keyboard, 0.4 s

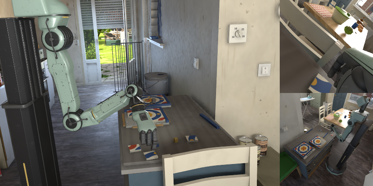R 17 556 1055, 0 100 1, 34 1 -94, 37, tips 20 18 137, 20 95 139, 8 52 90, -14 49 80. Base. Camera 617, -1 27 96, 100 5 0

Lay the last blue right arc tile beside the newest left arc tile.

> d2 f7 s13 e4 x1
